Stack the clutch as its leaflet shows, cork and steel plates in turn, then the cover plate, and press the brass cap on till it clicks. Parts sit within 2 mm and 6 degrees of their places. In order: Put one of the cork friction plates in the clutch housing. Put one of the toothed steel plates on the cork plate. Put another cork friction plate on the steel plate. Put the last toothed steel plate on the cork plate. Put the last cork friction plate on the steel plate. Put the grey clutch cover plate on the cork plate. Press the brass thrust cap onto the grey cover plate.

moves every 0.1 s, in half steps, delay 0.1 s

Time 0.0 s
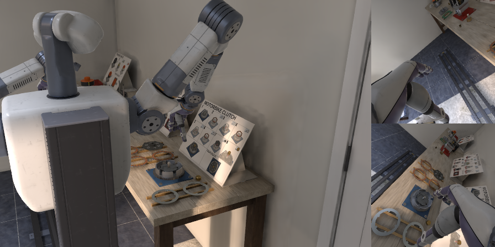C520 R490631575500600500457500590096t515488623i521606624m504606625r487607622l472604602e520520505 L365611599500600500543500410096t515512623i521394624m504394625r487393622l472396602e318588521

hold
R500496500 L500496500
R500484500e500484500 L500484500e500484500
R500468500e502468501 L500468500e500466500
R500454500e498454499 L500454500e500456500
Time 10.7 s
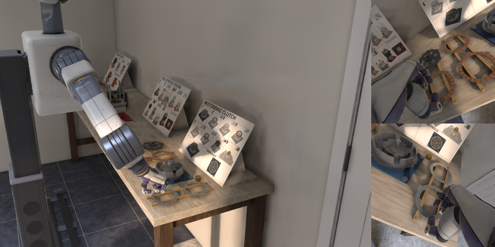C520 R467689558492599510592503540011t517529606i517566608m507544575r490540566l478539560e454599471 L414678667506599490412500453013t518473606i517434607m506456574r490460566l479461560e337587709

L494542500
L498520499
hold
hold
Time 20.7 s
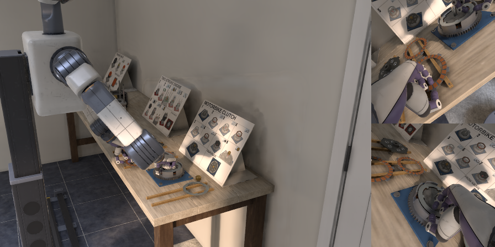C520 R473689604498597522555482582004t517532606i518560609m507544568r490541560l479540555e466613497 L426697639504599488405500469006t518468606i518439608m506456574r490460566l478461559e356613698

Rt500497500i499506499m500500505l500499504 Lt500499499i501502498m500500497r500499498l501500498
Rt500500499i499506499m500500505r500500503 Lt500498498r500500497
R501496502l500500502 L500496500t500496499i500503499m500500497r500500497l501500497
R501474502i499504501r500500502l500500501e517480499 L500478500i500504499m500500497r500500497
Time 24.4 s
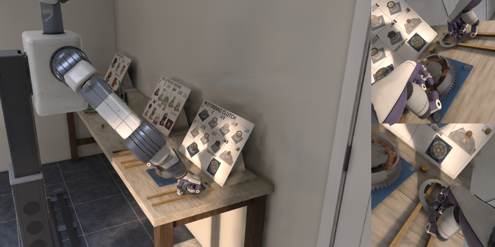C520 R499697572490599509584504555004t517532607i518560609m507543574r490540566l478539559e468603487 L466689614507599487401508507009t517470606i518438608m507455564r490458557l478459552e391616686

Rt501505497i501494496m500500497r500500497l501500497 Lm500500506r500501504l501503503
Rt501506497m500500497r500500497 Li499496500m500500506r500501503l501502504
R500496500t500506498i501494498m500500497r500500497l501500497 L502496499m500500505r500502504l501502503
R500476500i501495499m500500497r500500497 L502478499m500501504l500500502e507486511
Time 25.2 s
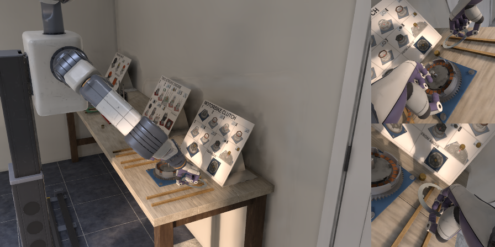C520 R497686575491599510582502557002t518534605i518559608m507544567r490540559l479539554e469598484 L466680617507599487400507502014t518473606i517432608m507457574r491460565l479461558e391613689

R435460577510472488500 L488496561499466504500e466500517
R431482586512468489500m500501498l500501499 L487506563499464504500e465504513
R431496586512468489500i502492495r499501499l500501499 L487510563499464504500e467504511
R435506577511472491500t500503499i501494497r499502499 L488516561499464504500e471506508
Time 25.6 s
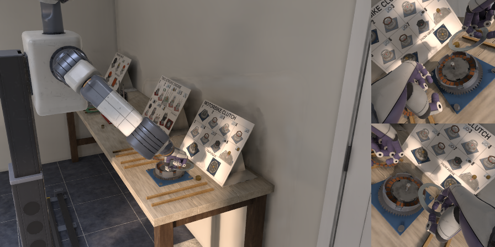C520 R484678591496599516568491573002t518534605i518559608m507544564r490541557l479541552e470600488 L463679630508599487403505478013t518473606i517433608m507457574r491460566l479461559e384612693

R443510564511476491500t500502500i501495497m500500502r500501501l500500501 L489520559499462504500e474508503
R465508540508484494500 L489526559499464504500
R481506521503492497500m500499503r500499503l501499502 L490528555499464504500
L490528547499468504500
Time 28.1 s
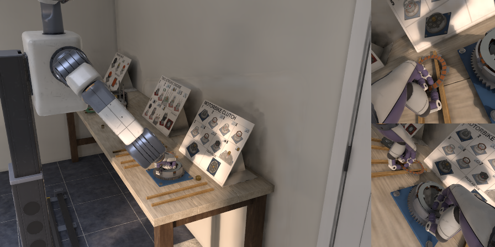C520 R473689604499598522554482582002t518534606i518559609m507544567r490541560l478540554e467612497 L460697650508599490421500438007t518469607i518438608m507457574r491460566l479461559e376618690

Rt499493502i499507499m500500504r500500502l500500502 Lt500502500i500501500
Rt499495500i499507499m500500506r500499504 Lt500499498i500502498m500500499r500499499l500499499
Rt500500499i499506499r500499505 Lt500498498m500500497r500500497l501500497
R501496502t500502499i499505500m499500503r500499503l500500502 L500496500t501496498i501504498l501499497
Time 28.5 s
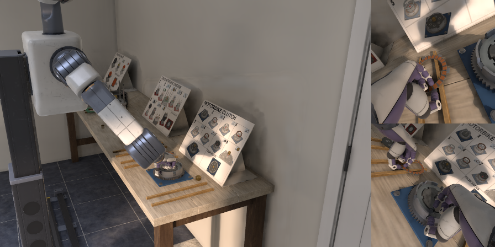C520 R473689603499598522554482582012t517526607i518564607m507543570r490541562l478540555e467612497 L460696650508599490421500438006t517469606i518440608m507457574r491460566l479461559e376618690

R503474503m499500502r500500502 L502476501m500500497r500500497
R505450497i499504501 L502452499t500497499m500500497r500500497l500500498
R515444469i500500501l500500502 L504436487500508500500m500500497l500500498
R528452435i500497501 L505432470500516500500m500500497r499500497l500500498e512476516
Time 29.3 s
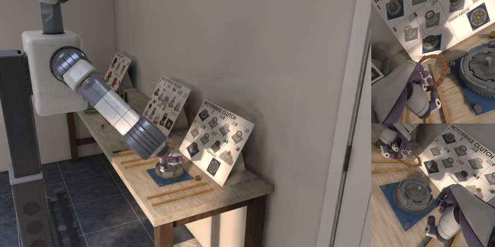C520 R481676586499598522554482582011t517528606i517566608m506543574r490540566l479540559e467596481 L461680641508599489412501452004t518467606i518440608m507457566r490460559l479460553e379613694

R538488415 L511492441501536496500m500499499r499499499l500499499e525496493
R532490426 L512498439499538496500e528498490
R523494452 L514502438499538496500e529500488
R514498475 L513506437501536496500e531500486
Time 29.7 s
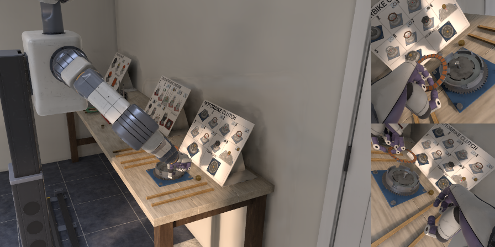C520 R489673568499598522554482582011t517528606i517566608m506543574r490540566l478539560e463584470 L464678629507599488402504478005t518467606i518440608m507456564r490459558l478459552e384612693

R505500491 L510508447501532496500e529498486
R501500498 L509508457499528496500e524498488
L505506470499518498500
L503502484500508500500
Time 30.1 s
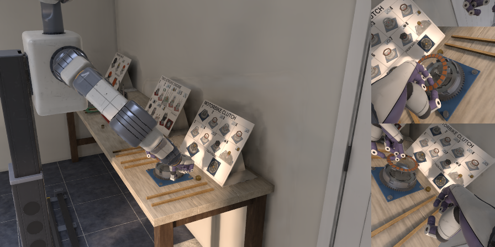C520 R491672564499598522554482582011t517528606i517566608m506543574r490540566l478539560e463582469 L466680617507599487400507503005t518467606i518440608m507456564r490459558l478459552e391612690

hold
hold
hold
L500518500499496498500
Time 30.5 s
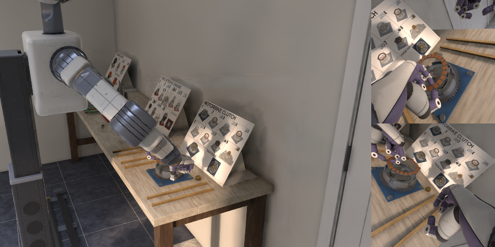C520 R491672564499598522554482582011t517528606i517566608m506543574r490540566l478539560e463582469 L466680615506599487400507506005t518467606i518440608m507456564r490459558l478459552e392612689

L498534499497494497500
L498536499496494499500
L500528500
L501522498
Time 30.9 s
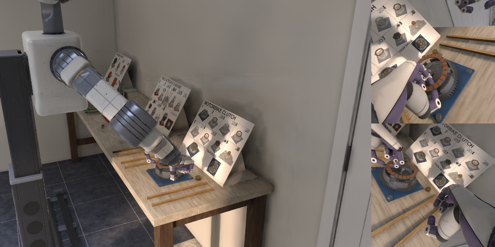C520 R491672564499598522554482582011t517528606i517566608m506543574r490540566l478539560e463582469 L466685615508599485400508503005t518467606i518440608m507456564r490459558l478459552e390616687

L500516500
hold
L500502500
hold
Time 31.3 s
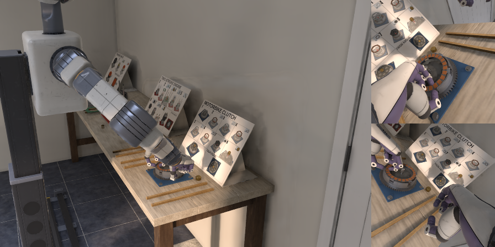C520 R491672564499598522554482582011t517528606i517566608m506543574r490540566l478539560e463582469 L466689614508599485400508503005t518467606i518440608m507456564r490459558l478459552e389617685

hold
R511508520498500501500t499494501i499505500 L500498500t500499499r500499500
R523518540495502503500 Lt500499500i500501500
R535528565492504506500t500495500 L502498501t500501500i500499500r500501500
R544536578491506508500 L502494501t500504500i500497500r500501500
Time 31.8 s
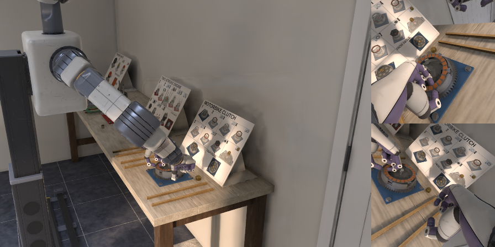C520 R493674568498598520554484582018t516524607i517570608m506543574r490540566l478539560e466584473 L466689614508599485400508503005t518467606i518440608m507456564r490458558l478459552e389617685

R548538585492506506500 L500476500t500506500i500495499e507486511
R548538585490506505500e557520603 L498458506t499509499i498488499m500501504r500500503l500500502
R548536585490506505500e555512610 L494452534500494500500t499509500m500500506r500500504l500501503
R548534585490504505500 L490462568501490502500m500501507
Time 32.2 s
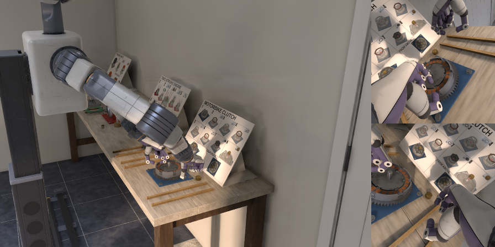C520 R502682585493599514558493581020t517522606i517571608m506543574r490540566l478539560e478589492 L466684615508599485400508503015t517474606i518433607m507456565r490459558l478459552e390615687

R539532572493504504500 L487482592501486504500m500500505r500500502l501503504
R532524560495504503500 L484498604499484504500m500500504r500500502l501502503
R519516535495502503500 L481508605499484504500r500500502l501501503e450466541
R511506518 L481510605501484504500r500500502e455464539
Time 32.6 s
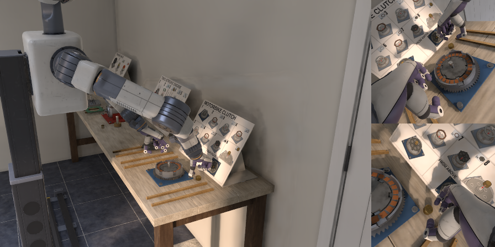C520 R511689601490599509561499579020t517522606i517571608m506543574r490540566l478539560e486591513 L464679632507599486400506493024t517480606i517427607m507457573r490459563l479462557e382609697

R505504506 L483512606501484504500r500500502e457468533
L486514604501484504500l500500501e458472527
L485514608501484502500r500500501e460472523
R500500500500502500500 L483514606501484502500r500501501e463472520
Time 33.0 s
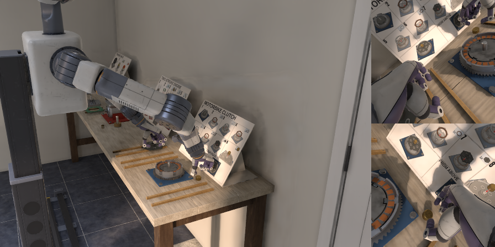C520 R512690603489599507561501579020t517522606i517571608m506543574r490540566l478539560e487590518 L460682655506599487402503481024t517480606i517427607m507457574r490459565l479461559e372601704

L483516606499484504500e468474518
L484514604499484504500e473476515
L485512592501484502500e480480513
L488510574501488502500
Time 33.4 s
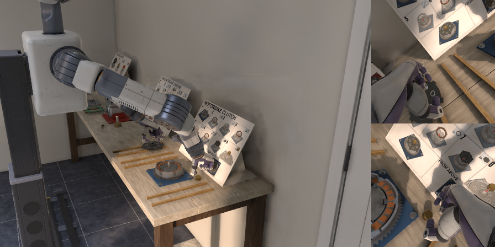C520 R512690603489599508562501579020t517522606i517571608m506543574r490540566l478539560e487591518 L456685677505599487405501470024t517480606i517427607m507457574r490460566l479462559e365596708

L492506548501492502500
L497502524
L500502508
L499502502
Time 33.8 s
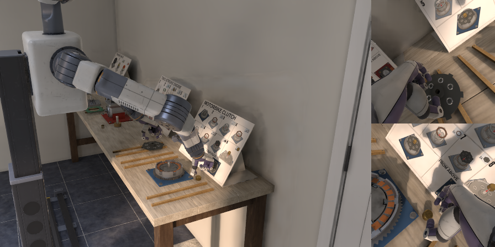C520 R512690603489599508562501579020t517522606i517571608m506543574r490540566l478539560e487591518 L455686689505599488407500464024t517480606i517427607m507457574r490460566l479462559e363593709

hold
hold
R500514500 L500514500
R500528500 L500528500
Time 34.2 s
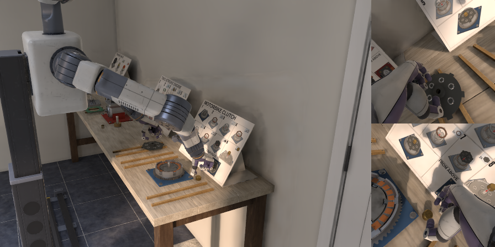C520 R513690603489599508562501579020t517522606i517571608m506543574r490540566l478539560e487591518 L455687689505599488407500464024t517480606i517427607m507457574r490460566l479462559e363594709

R498534501 L501536498498500499500
R499532502502498499500 L502534499
R500526500 L501526498
R500514500 L500514500
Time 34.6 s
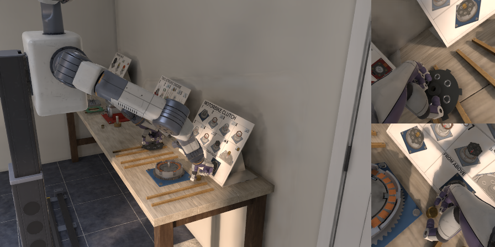C520 R512697603490599508561500579020t517522606i517571608m506543574r490540566l478539560e485595520 L455694689505599487407500464024t517480606i517427607m507457574r490460566l479462559e365598707

R500506500 L500508500
hold
L500500500
hold
Rt501505500i501494500 Lt500496500i500504500
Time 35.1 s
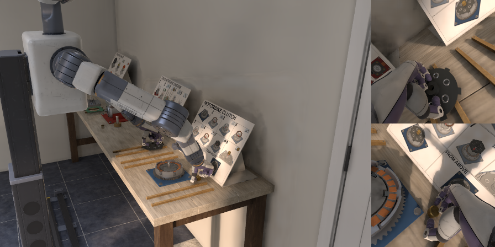C520 R512698603490599508561500579020t517522606i517571608m506543574r490540566l478539560e485597520 L455695689505599488407500464024t517480606i517427607m507457574r490460566l479462559e365599706

hold
Rt500504500i501494500 Lt500495500i500504500
Rt500502500i501494500 Li500504500
Ri500499499 Li500504500
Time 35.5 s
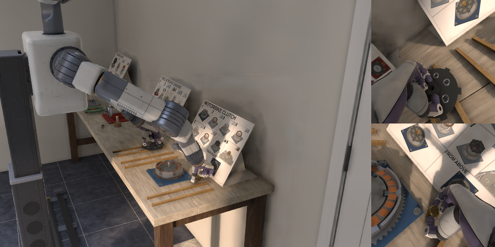C520 R512698603490599508561500579012t518527607i518565609m506543574r490540566l478539560e485597520 L455695689505599488407500464017t517476606i517431607m507457574r490460566l479462559e365599706

Rt500499499i500498498 Lt500503500i501504500
Rt500503498i501495497m500500498r500500498l501501498 Lt500499499i500502499l500499500
Rt500507497i501491496m500500497r500500497 Lt501494498i501505498m500500497r500500497l501499498
R500496500t500508497m500500497r500500497l501500497 L501496498t501490497i501507497
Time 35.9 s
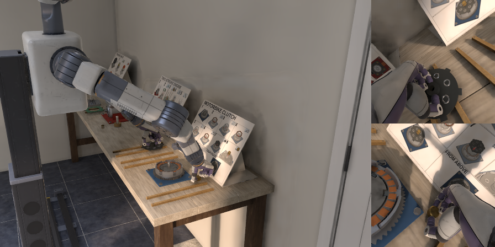C520 R512698603490599508561500579011t518527606i518564607m506543573r490540565l479540558e485597520 L455695689505599488407500464016t517476606i517434607m507457574r490460566l479461559e365599706

R500472500t501509497i502490496m501500497r500500497l500500498 L502476492m500500497r500500497l501500497
R499446498m501500497r500500497l500500498 L505456483500502500500t501491497i502509496m500500497r500500497
R489422486i502489496m500500497r500500497l500500498 L516450453500508500500t501491497m500500497r500500497l500500498
R474416467t500508496m500500497r500500497l501501498e508444438 L525458422500514500500m500500497r500500497l500500498e529492500
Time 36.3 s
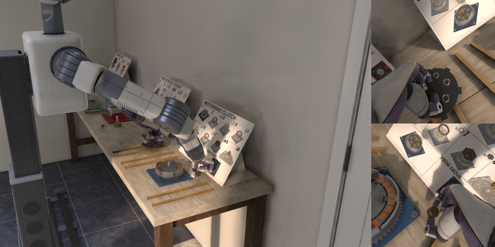C520 R512691603490599508561499579010t518528607i518564608m507543568r490540561l479540556e486593518 L455689686505599488406500465014t517474606i518434607m507457569r490460562l479461556e364597707

R457434441500496500500e495454419 L534468401500518500500t500491497i501510496m500500497r500499497l500499498
R442468420499494502500m500500497r500501498l500501498 L534478400500518500500
R433488409499494502500 L535482396500518500500m500500497r500499498l500499498
R431494409499494502500 L533482395500518500500
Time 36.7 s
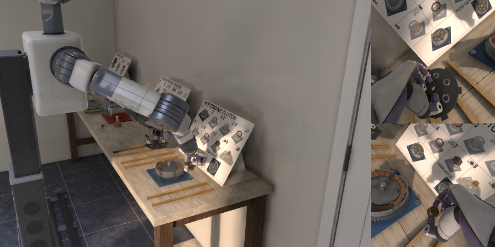C520 R502679589490599508559500581010t518528607i518564609m507544565r490541558l479541553e484585501 L462683666503599487403500477014t517474607i517434608m507456566r490459559l479460553e372598706

R438496421m500501498r500501499l500501498 L533482397500516500500e560516474
R449500435500496500500 L532484399500516500500m500499498r500499499l500499499e564514469
R469502457 L534484400500518500500e565516465
R484502476499498502500m500501500r499501499 L535486398500518500500e566516459
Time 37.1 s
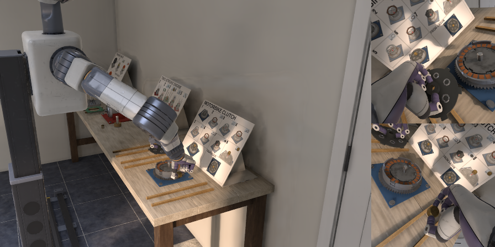C520 R490679573490599508557499582011t518528607i518564609m506544563r490542557l478542551e476583484 L469680644502599487401500489014t517474607i517434608m507456563r490459557l478459552e384602700

L534492400500516500500m500499500r499499499e566516455
L534496401500516500500
R500500500 L528502412500516500500
L524504426500512500500
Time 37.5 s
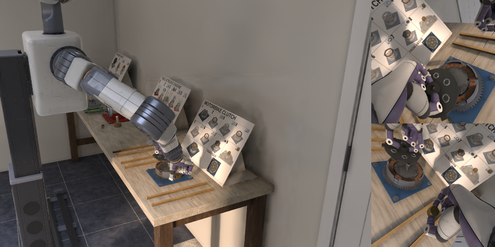C520 R489679572489599507556500583011t518528607i518564609m506545563r490542556l478542551e474582481 L476678622500599487400500502015t517474607i517434608m507455563r490458556l478458551e398605691

L514502452500508500500
L507500477
L502500492
hold
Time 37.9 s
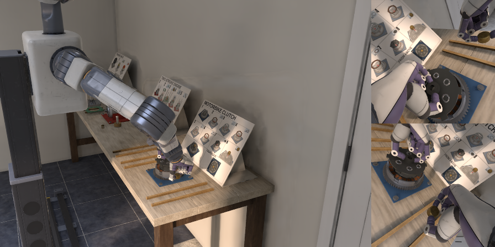C520 R489679572489599507556500583011t518528607i518564609m506545563r490542556l478542551e474582481 L479679613499599487400500507015t517474607i517434608m507455563r490458556l478458551e405608684

hold
hold
L502502501498502499500
L502506501496504499500
L501512502
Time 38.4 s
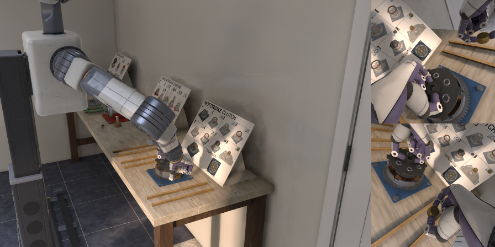C520 R489679572489599507556500583011t518528607i518564609m506545563r490542556l478542551e474582481 L479679613499599487400500507015t517474607i517434608m507455563r490458556l478458551e405608684

L499514502e502500499
L498516499
L501518498
L500522500
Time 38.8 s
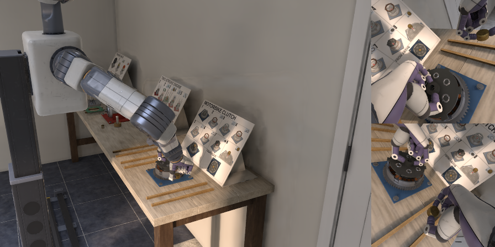C520 R489679572489599507556500583011t518528607i518564609m506545563r490542556l478542551e474582481 L479682613499599485400500508015t517474607i517434608m507455563r490458556l478458551e405608683

L500520500
L500516500
L500512500
hold
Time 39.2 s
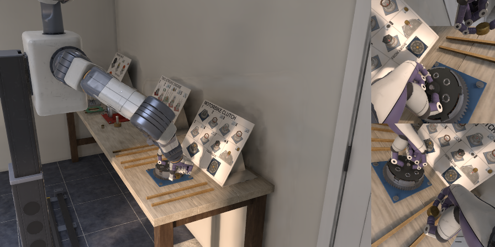C520 R489679572489599507556500583011t518528607i518564609m506545563r490542556l478542551e474582481 L479687613499599485400500508015t517474607i517434608m507455563r490458556l478458551e404610682

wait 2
L500500500t500495498i501505498
Lt500499500i500501500
Lt500502500i500498500
Lt500505501i500496500
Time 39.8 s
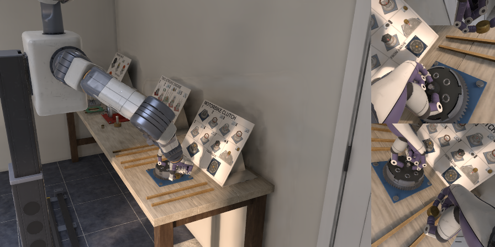C520 R489679572489599507556500583011t518528607i518564609m506545563r490542556l478542551e474582481 L479687613499599485400500508016t517474607i517433608m507455563r490458556l478458551e404611682

Lt499507500i499494499m500501503r500501502l500501501
Lt499504499m500501506r500501504l500500503
Lm500500506l500501504
L500500500i500499500m500500506r500501506
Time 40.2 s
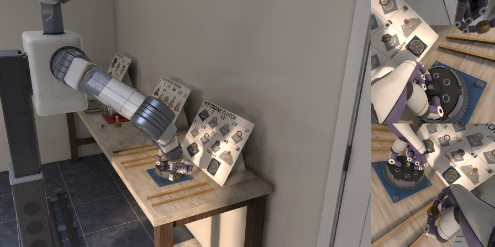C520 R489679572489599507556500583011t518528607i518564609m506545563r490542556l478542551e474582481 L480687613499599485400500508024t516480607i517427607m507456567r490459559l478459553e404611682

R497498512 L500488500m500501505l501502504
R493498529 L500466500r500501504
R488498553499500498500 L489452516m499500502l501501503
R482498574 L467454542r500500502e474466551
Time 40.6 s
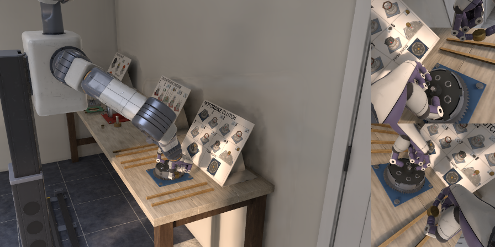C520 R488679576489599507556500583011t518528607i518564609m506545563r490542556l478542551e475584483 L479683613499599486400501508024t516480606i517426607m507457573r490460565l478461558e404610683

R478496589e527530564 L448464562499500502500m500500501
R476496595501500498500e526532573 L438476575
R478500596 L435486579
R478504594501498498500 L434488581
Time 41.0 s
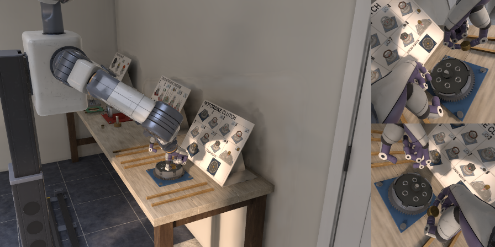C520 R484678595490599507556500583011t518528607i518564609m506545563r490542556l478542551e480590496 L468676627499599486400500508024t516480606i517426607m506456574r490460566l479461559e395603695

R480504582 L435488577
R483506566501500498500 L435488579
R489506545 L439488572e428456539
R494504525 L448490562e439458530
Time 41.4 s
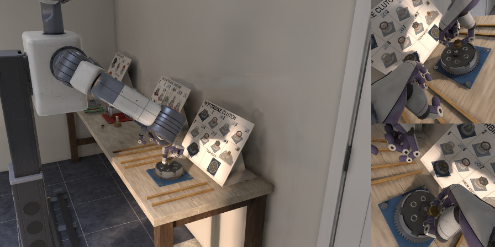C520 R480679611491599507556499583011t518528607i518564609m506545563r490542556l478542551e482597510 L454673644499599486400500508024t516480606i517426607m506456574r490460566l479461559e377596706

R499502510 L464494544e457470518
L481498521
R500500500 L493498510
hold
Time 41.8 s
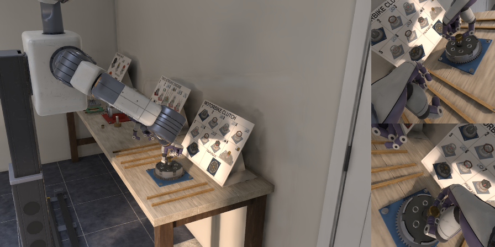C520 R480680613492599507556499583011t518528607i518564609m506545563r490542556l478542551e482599514 L448672651499599485400500508024t516480606i517426607m506456574r490460566l479461559e367589710

hold
hold
R500508500t500510495i502487493r500501499
R499514502
R499516502
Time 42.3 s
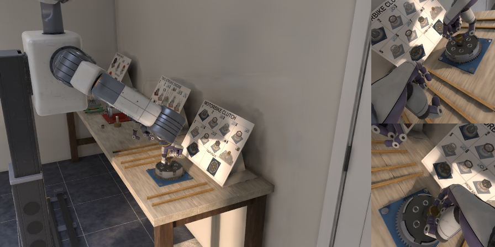C520 R479681613492599507556499583011t518528607i517564609m506545563r490543556l478542551e482599514 L448672652499599485400500508024t516480606i517426607m506456574r490460566l479461559e367589711

R500516500
R500516500e500502506
R500516500e500502506
R500516500
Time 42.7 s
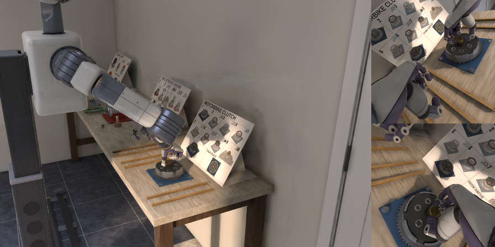C520 R479684613492599507556499583011t518528607i517564608m506545563r490543556l478542551e481601515 L448672652499599485400500508024t516480606i517426607m506456574r490460566l479461559e367589711

R500520500 L500502500
R500518500
hold
R500508500
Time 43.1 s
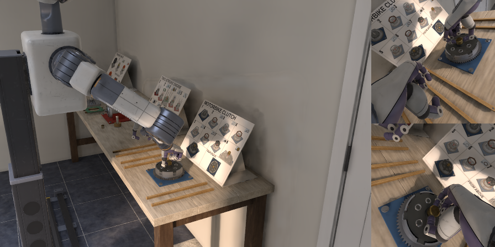C520 R479685613492599508556498583011t518528606i518564608m506545563r490543556l478542551e481601515 L447672651499599486400500508024t516480606i517426607m506456574r490460566l479461559e367589710

R500500500
R500494500
R500492500
R500492500
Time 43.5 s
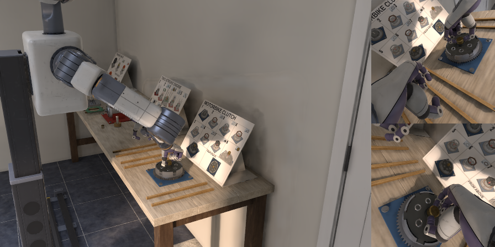C520 R479684613491599507556499583011t518528607i517564608m506545563r490543556l478542551e482601515 L448672652498599485400500508024t516480606i517426607m506456574r490460566l479461559e367589711

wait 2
Rt500505498i501493497
Rt500500499i500499500
Rt500498500i500502500
Rt500495501i500504500
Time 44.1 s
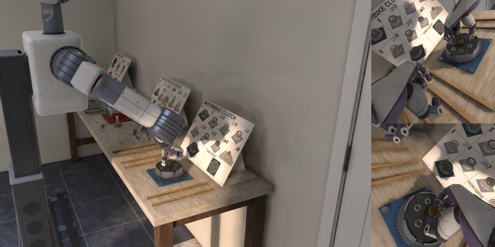C520 R479684613491599507556499583012t518527607i517565610m506545563r490543556l478542551e482600515 L448672652499599485400500508024t516480606i517426607m506456574r490460566l479461559e367589711

Rt499493501i499508499m500499503r500499502l500499501
Rt499495500i499506499m500499506r500497503l501497503
Rt499499499m500500506r500498506l500499504
Ri500500499m500500506r500499504l500499503
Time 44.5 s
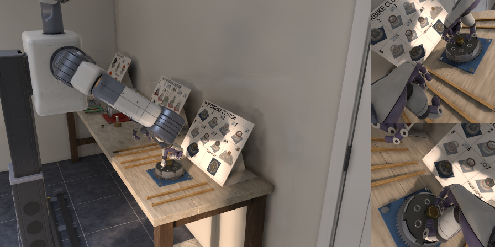C520 R479683613492599507556499583022t517521608i517572608m506544567r490541558l478540553e482600515 L448672652499599485400500508024t516480606i517426607m506456574r490460566l479461559e367589711

R498488499t500501499m500499505l501499505
R498466499m500499504r500500502
R506454481500498500500r500500502l501500504
R513460448r500500502l500500502
